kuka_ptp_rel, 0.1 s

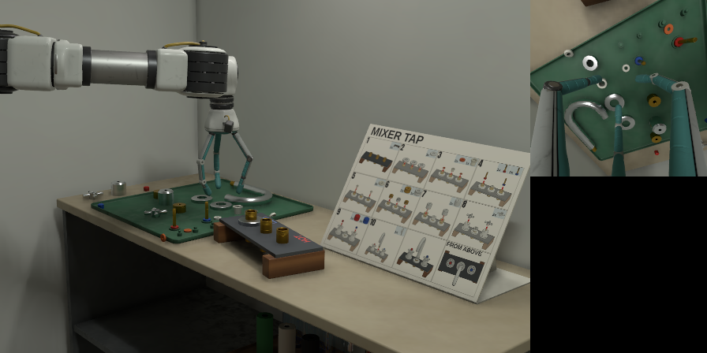R joints 85 62 -91 95 86 -85 -63, 587 -423 74, -1 0 -100, -10 100 0, 73, tips 0 -43 200, 37 21 200, -37 21 200. Torso joints 364. Base. Camera -1182 -1190 571, 91 34 -24, 35 -94 1

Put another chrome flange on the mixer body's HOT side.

PTP_REL {A1 -0.28, A2 -2.19, A3 -0.27, A4 -3.02, A5 0.05, A6 0.59, A7 -0.80}
GRIP(73.7)
